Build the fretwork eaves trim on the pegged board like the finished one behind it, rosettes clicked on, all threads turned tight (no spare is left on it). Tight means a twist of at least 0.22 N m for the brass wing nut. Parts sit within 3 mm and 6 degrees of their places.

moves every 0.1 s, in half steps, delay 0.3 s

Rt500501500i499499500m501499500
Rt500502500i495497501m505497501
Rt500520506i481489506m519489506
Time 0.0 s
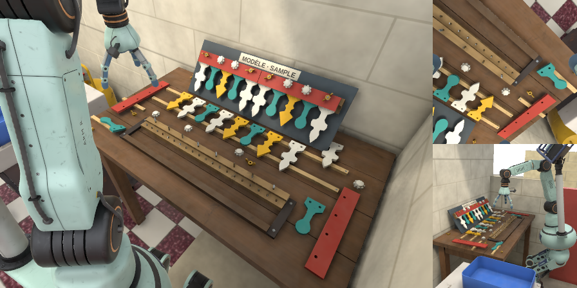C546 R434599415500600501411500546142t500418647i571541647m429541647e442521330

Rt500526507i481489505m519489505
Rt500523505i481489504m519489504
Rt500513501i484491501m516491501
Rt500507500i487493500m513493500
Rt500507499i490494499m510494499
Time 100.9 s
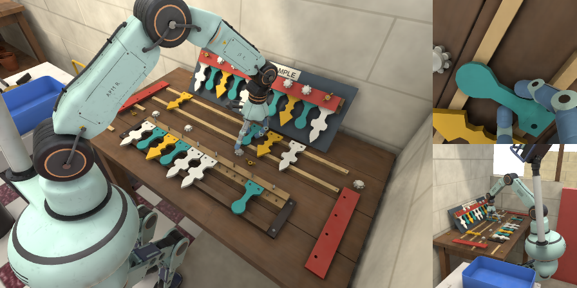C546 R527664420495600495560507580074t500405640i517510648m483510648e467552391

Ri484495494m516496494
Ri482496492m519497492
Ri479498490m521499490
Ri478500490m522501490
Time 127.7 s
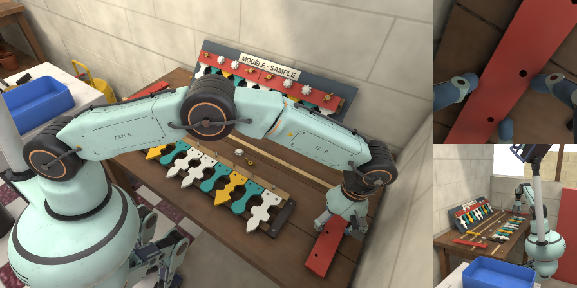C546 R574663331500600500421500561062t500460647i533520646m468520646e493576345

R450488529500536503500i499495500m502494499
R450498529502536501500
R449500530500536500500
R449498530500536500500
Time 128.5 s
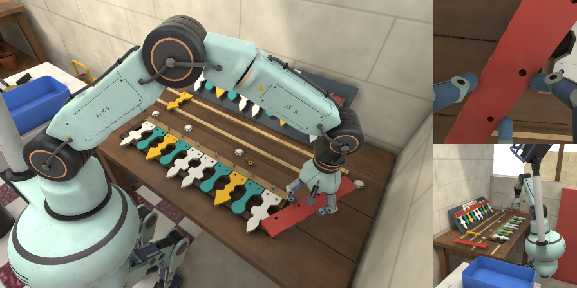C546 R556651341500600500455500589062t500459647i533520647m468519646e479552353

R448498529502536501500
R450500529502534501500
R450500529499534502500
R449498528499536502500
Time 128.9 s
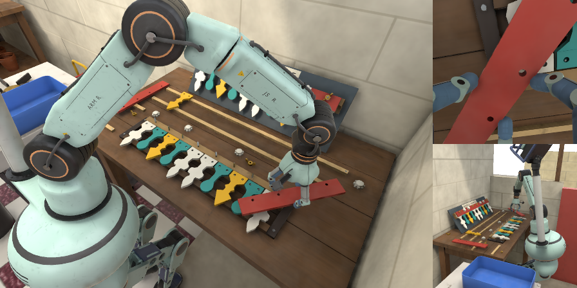C546 R545651348500600501481499598062t500459647i533520647m468519646e472544358

R450498529502536501500
R450500529502534501500
R450500529500534500500
R450498529500536500500
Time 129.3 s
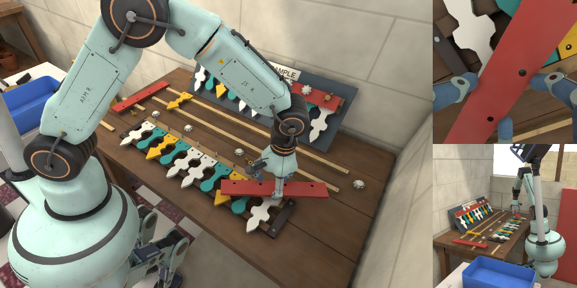C546 R534651354500600501508499600062t500459647i533520647m468519646e464537361

R450498529502536501500
R449500530500534503500i500495499m501494499
R450500529499534502500
R458504524500530500500
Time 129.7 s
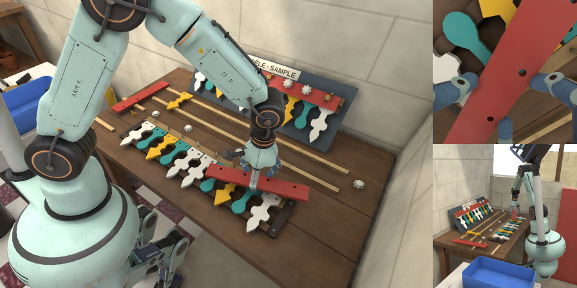C546 R523651361501600501535498594062t500459647i533520647m468519646e457532364

R472510515500520500500
R485512507
R496506502502502501500
hold
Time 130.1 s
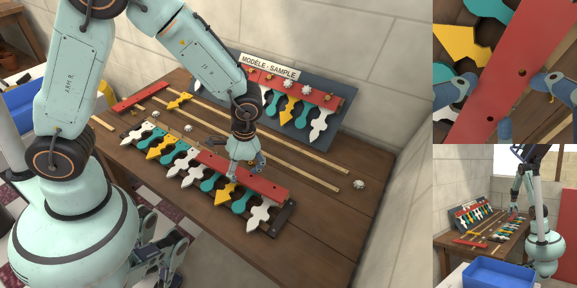C546 R512651367501600501558498582062t500459647i534519646m468519646e450529367

hold
R511500512
R522500525497500500500
R527504531
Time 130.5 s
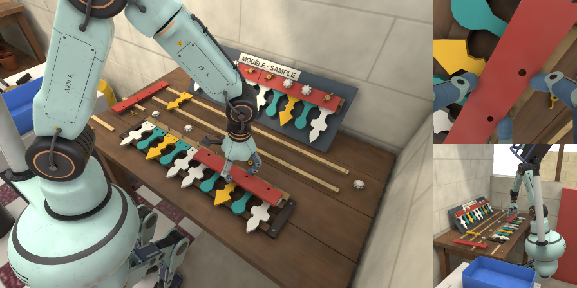C546 R510653368501600502561498579062t500459647i534519646m468519646e450529367

R525510530497500500500
R516518519
R505526506
R500528500
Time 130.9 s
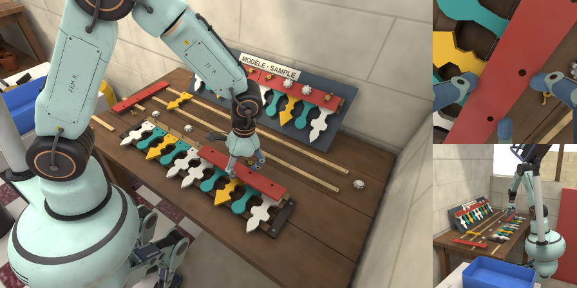C546 R514653372501600500561499579062t500459647i534519646m468519646e452531369

R498526499
R500514500
R500504500
hold
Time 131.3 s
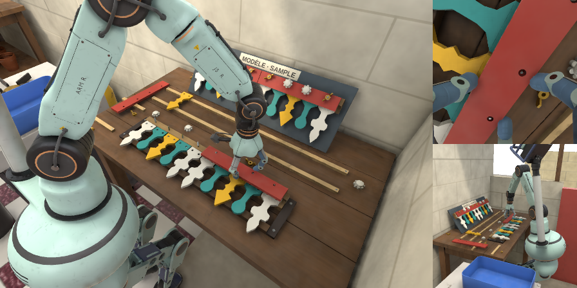C546 R516658374500600500561500579062t500459647i534519646m468519646e457534370

hold
Rt500506499i500497500m501496500
Rt500502500i500499500m500499500
Rt500499500i501501500m499500500
Rt500497500i503501500m497501500
Rt500495500i505502500m495502500
Rt500491499i508504500m489506500
Rt500495499m492505500
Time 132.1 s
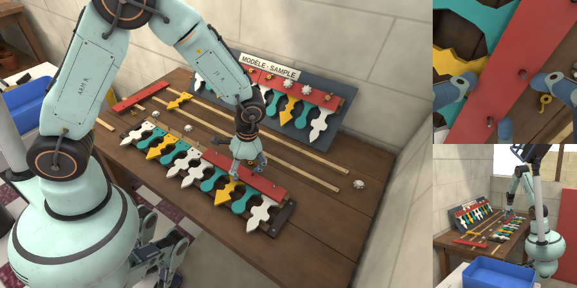C546 R516660374501600500561500579063t500458647i534520646m468519647e458534371

Rm495503500
hold
hold
R500484500
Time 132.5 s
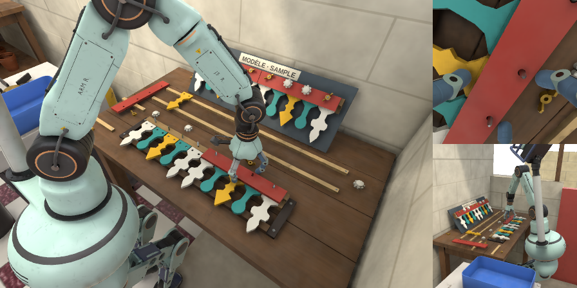C546 R516660374501600500561500579080t500450647i541523646m459524647e458534371

R499468502
R495454507500502500500
R486450517500506500500
R462468540500516500500
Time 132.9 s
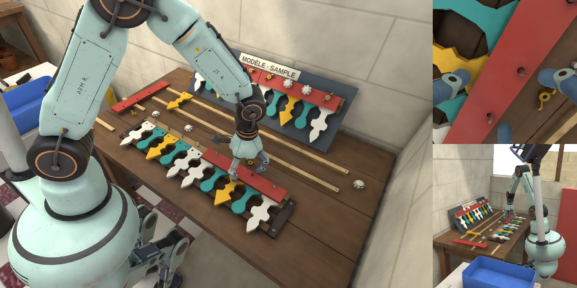C546 R516658374501600500561500579082t500451646i542524646m458525647e457534370

R441490563498526499500
R425498582498532499500
R415500589500536500500
R410500593499538502500
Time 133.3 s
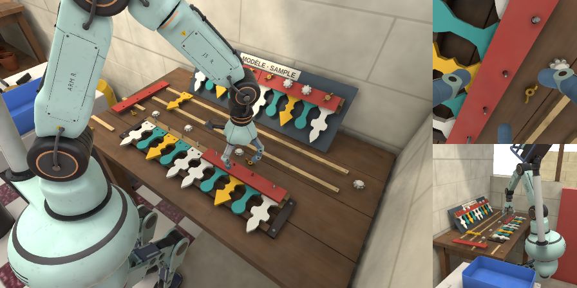C546 R510650381501600500568500574082t500451646i542524646m458525647e449529371

R409500598499540502500
R409500598500540500500
R410502596500538500500
R410502596500538503500
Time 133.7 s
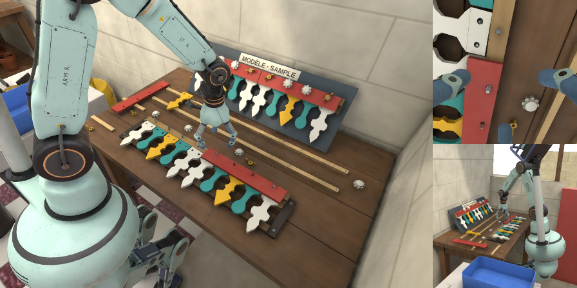C546 R492650401501600498585500552082t500451646i542524646m458525647e438525376

R410502596500538503500
R410500596499540502500
R410500596500540500500
R410502596502538501500
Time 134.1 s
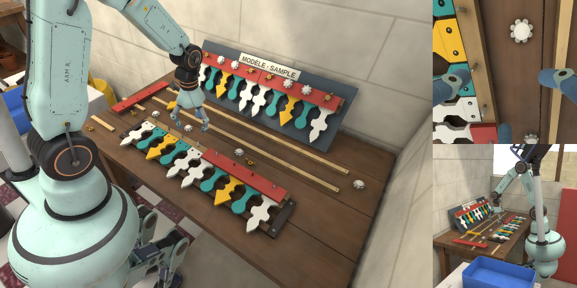C546 R472650422501600497597500525082t500451646i542524646m458525647e431525380

R410502596500538503500
R413502595500538503500
R412502597500538503500
R409502598499540502500
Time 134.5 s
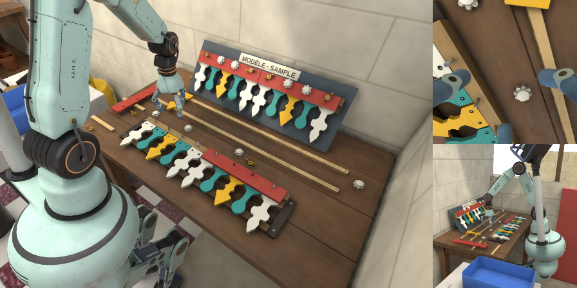C546 R452650443500600496600500496082t500451646i542524646m458525647e428527388

R408502599500540500500
R410502596502538501500
R413504593500538503500
R426512580500532503500
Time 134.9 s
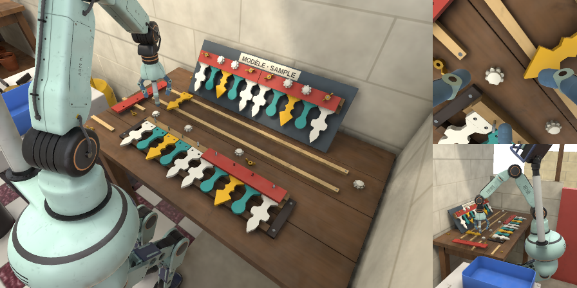C546 R433650464498600495594500467082t500451646i542524646m458525647e424532400

R443520563502526501500
R466528537502516501500
R487530515
R498520503
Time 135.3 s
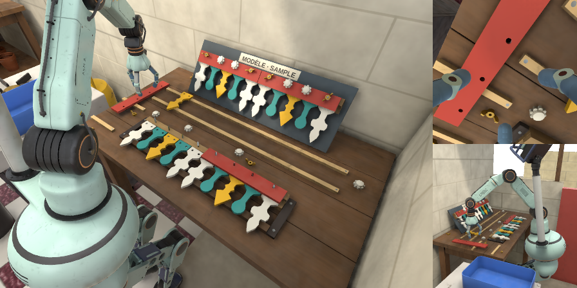C546 R415652483497600495583500444082t500451646i542524646m458525647e418540413

R500508500
hold
hold
R503516502500502497500
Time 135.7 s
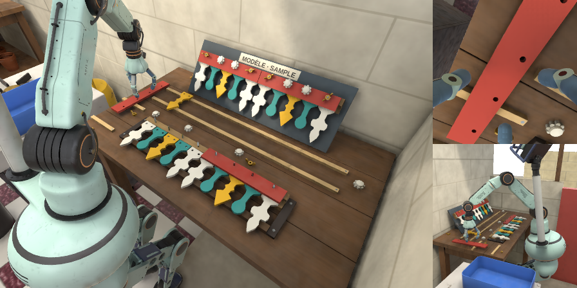C546 R412657486496600496580501440082t500451646i542524646m458525647e416545418

R505534503
R505540503500500497500
R504536501
R500520500
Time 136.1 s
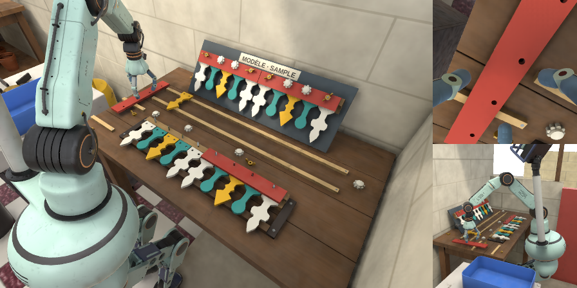C546 R412659486497600496579500439082t500451646i542524646m458525647e416546419

hold
hold
hold
Rt500505500i495498500m504497500
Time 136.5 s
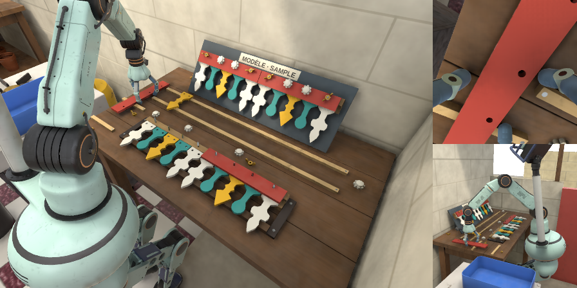C546 R413665487498600496580499439082t500451646i542524646m458525647e416549422

hold
Rt500505500m504497500
Rt500505500i496497500m504498500
Rt500505500i496497500m505498500
Rt500504500i496497500m505498500
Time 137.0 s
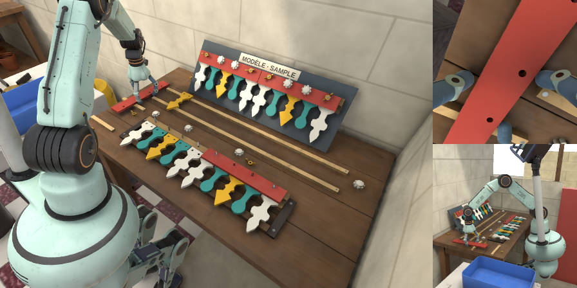C546 R413665487498600496580499439074t500455646i539522646m461522647e416549422

Rt500499500i496498500m504497500
Rt500499500i500500501m504497500
Ri501500500m504497500
Rm504497500
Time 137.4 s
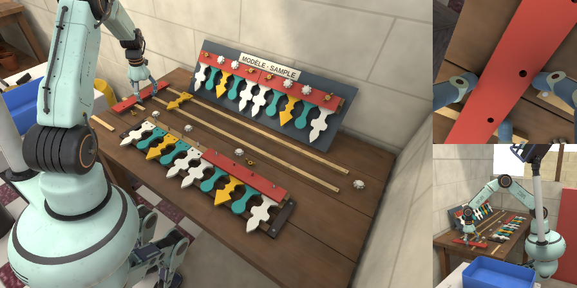C546 R413665487498600496580499439065t500458646i535520647m466520647e416549422

Rt500502500i496498499m502498499
Rt500506499i492495498m505496498
R500498500t500507499i491495498m505496498
R501484498t500507499i494496499m505496499
R503466495500496500500t500508499i498496500
R511446481501488498500t500507499m503495499
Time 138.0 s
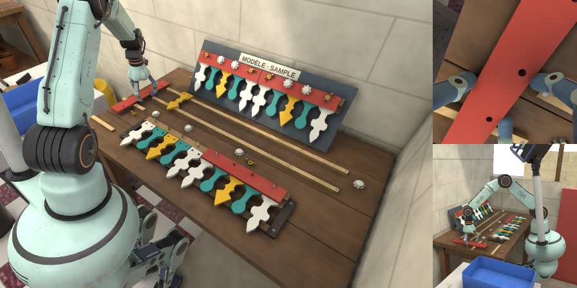C546 R413665487498600496580499439061t500457647i532519646m470518646e416549422

R519436462501478498500
R526452450500470500500i496496499m504496499
R530476443500464500500
R531492441500464500500
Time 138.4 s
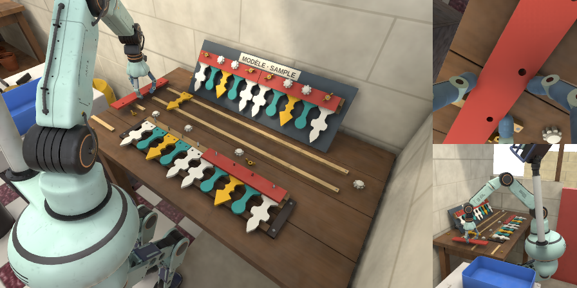C546 R414658485499600496582499443057t500458647i529518646m472518646e416545417

R531498439500464500500
R531498439500462500500
R530498440500464500500
R531500439500464500500
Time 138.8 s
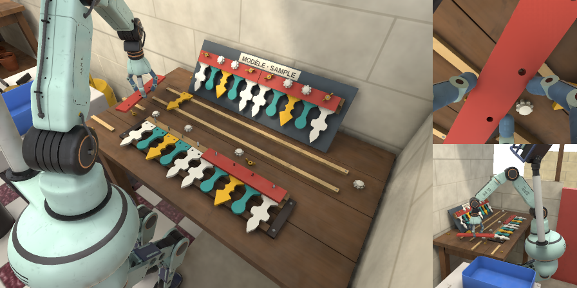C546 R420652473500600497594499465056t500458647i528518646m473518646e418536407

R533500440500462500500
R533498440500462500500i498496499m502495499
R530498440500464500500
R531500439500464500500
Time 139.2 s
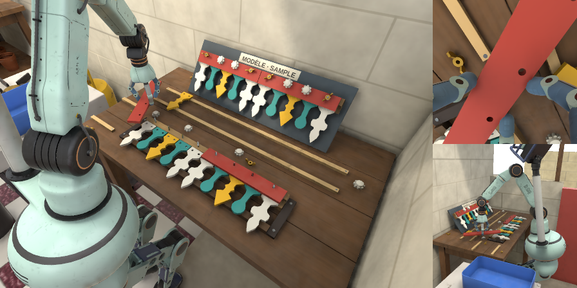C546 R427652459501600498600499493056t500458647i528518646m473518646e421530398

R531500441500464500500
R531498439500462500500
R530498440502464501500
R531500439502464501500
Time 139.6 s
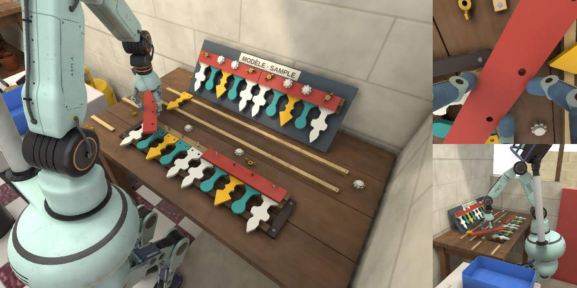C546 R434652446501600499598499521056t500458647i528518646m473518646e422526389

R533500440500462500500
R531498441500462500500
R530500440500464500500
R531500439500464500500
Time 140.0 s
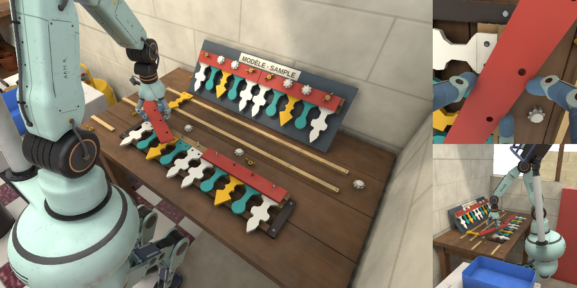C546 R441652432501600500588499548056t500458647i528518646m473518646e422522380

R530500443500464500500i499495499m502494499
R522506459500474500500
R512512476500484500500
R506510492
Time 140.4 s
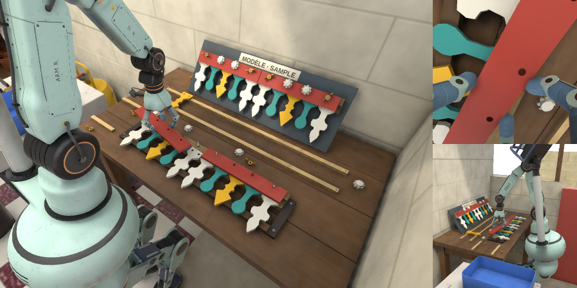C546 R447652419500600501571499570056t500458647i528518646m473518646e421520373

R502504497498498499500
hold
hold
R508498510
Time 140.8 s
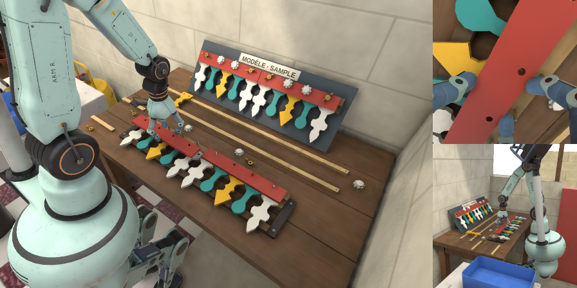C546 R451654413500600502561499580056t500458647i528518646m473517646e422520372

R517498522
R524500532499502502500
R526502536
R522508528
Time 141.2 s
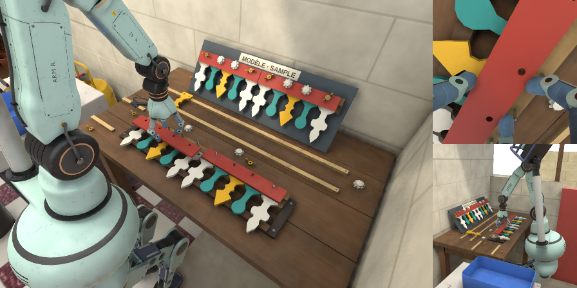C546 R451653413501600501560499580056t500458647i528518646m473517646e422520373

R512514514
R505520506
R502524501
R500524500
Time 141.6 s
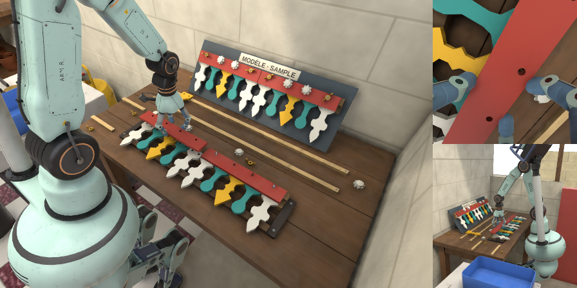C546 R457654420500600501561500579056t500458647i528518646m473517646e426522378

R498520499i500495499m501495499
R498512499
hold
hold
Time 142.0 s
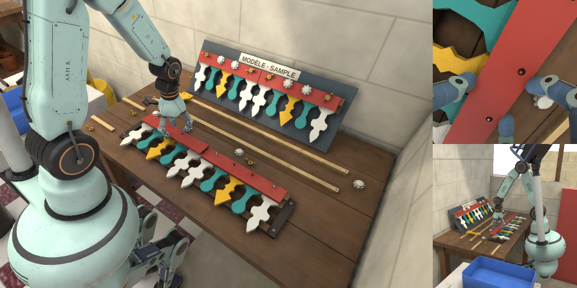C546 R457659421500600501561500579056t500458647i528517646m473517646e429525382

hold
Rt500504500i500498500m500497500
Rt500501500i499500500m500500501
Rt500498500i502501500m498501500
Rt500496500i504502500m496502500
Rt500490499i514507500m486507499
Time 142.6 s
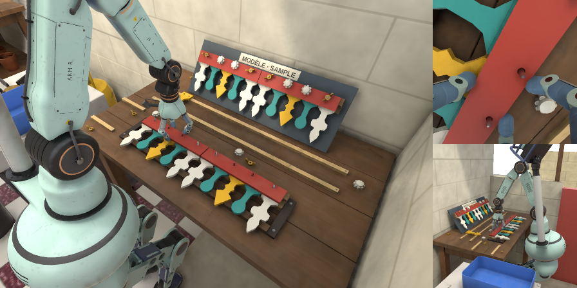C546 R457661421500600501561499579057t500457647i529517646m473518646e430525383

Rm486507500
Rt500498499m490504500
Rt500503500i504501500
hold
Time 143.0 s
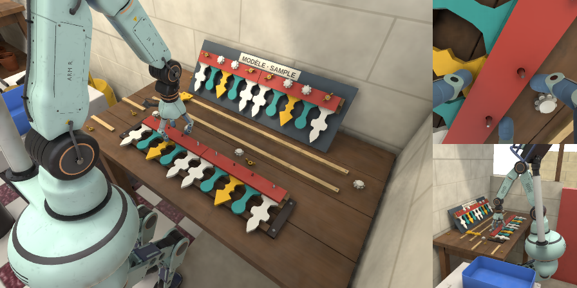C546 R457661421500600501561499579073t500450647i536522646m465522646e430525383

hold
R502482501m499500500
R502462501
R500456500
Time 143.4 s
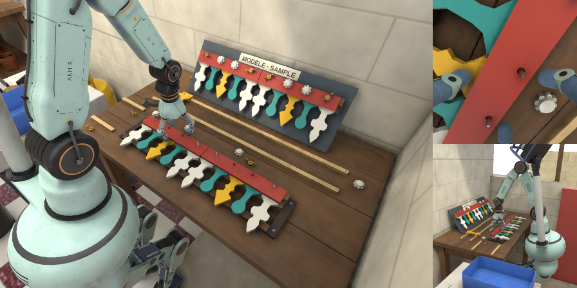C546 R457661421500600501561499579081t500451646i542524646m459524646e430525383

R498458499
R498476499
R500492500
hold
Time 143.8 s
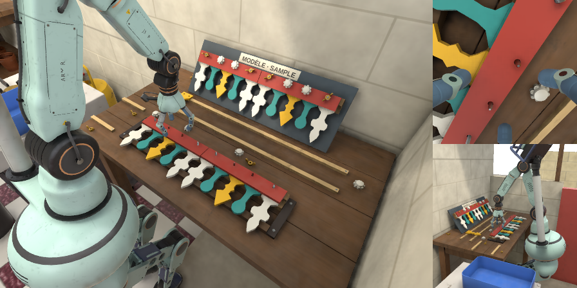C546 R457653421500600501561499579081t500451646i542524646m458524646e426523379

hold
R486500510500504500500t500506500i495497500m505497500
R468500524500510500500t500512500i489494500m511494500
R442500545500518500500t500512500
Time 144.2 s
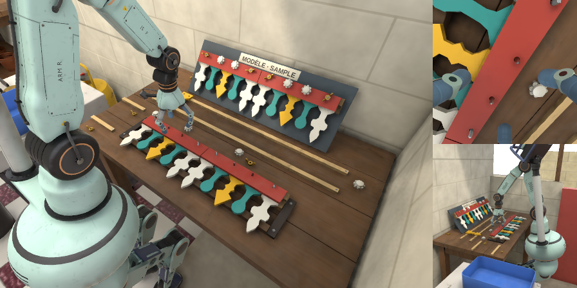C546 R457651421500600501561499579081t500451646i542524646m458524646e425522376

R417500562500526500500t500512500i490494500m510494500
R399500573500532500500t500512500i490494500m510494500
R389502578499536502500t500512500i490495500m510494500
R388502580499536502500t500512500i490495500m510494500
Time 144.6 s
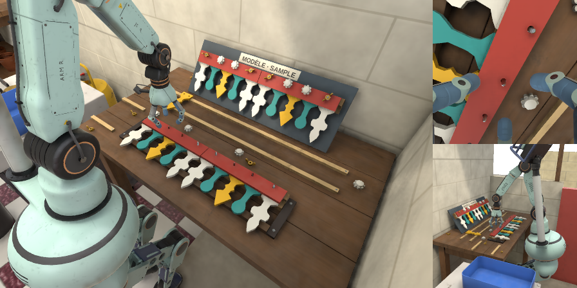C546 R448651428500600501569499572060t500463646i533519646m467519646e423522378

R391504578500534500500t500505500i492495500m506497500
R406514568502530501500t500504500i496498500m504498500
R426524553502522501500t500501500i499499500m501499500
R455534532500514503500t500506498i495497497m506496497
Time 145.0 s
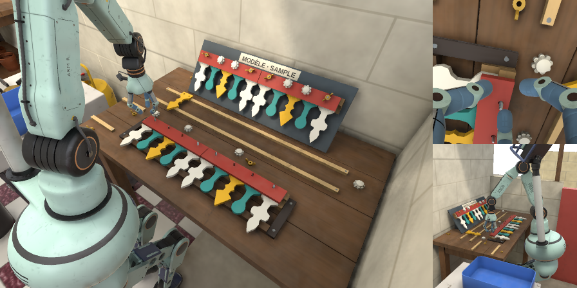C546 R424651445501600500585499552032t500478647i522513646m479512647e420524386

R481536513500506503500t500501500i498499500m502499500
R496524502502502501500t500504499i494497498m506497498
Rt500508496i489494495m511494495
Rt500498501i501501501m499501501
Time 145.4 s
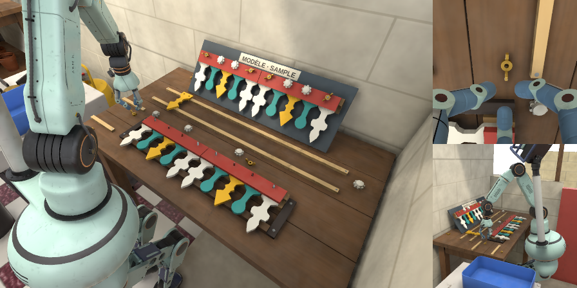C546 R411657455501600499592500539022t500482646i517510645m483510645e416529397

R500500500
R500502500
R502514501500502500500
R504528501
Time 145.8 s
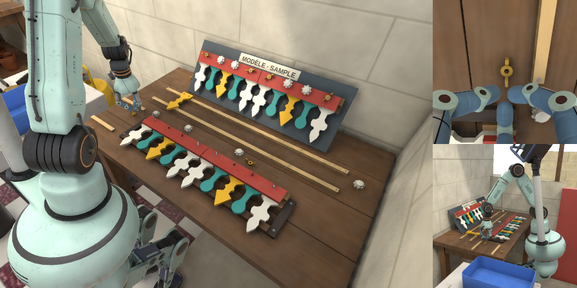C546 R411659455500600500592500539014t500484645i512507644m488507644e416530399

R504532501
R502528501
R500516500
hold
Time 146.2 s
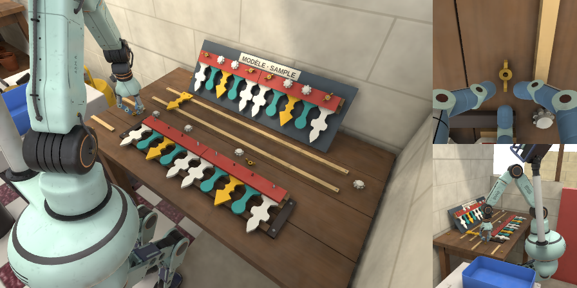C546 R411663455500600500593500538023t500480647i517510646m483510646e416532402

hold
hold
Rt500505500i497498500m504498500
hold
Rt500505500i497498500m504497500
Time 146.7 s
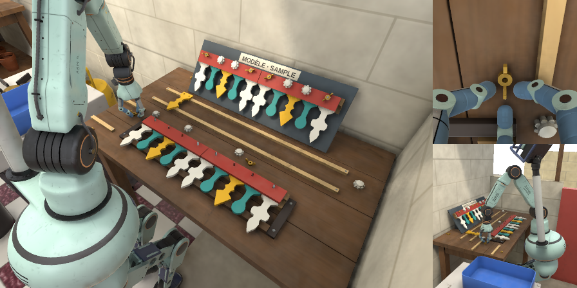C546 R411666455500600500593500538023t500480647i517510646m483510646e416533404

Rt500505500i496498500m504497500
Rt500505500i497498500m504497500
Rt500505500i496498500m504498500
Rt500505500i496498500m505498500
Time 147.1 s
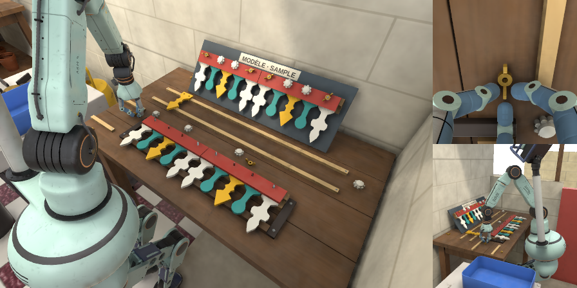C546 R411666455500600500593500538015t500485647i514508646m487508647e416533404

Rt500505500i496498500m505498500
Ri498499500m505497500
Rt500502499i499498499m502499499
Rt500505497i494496496m505496496
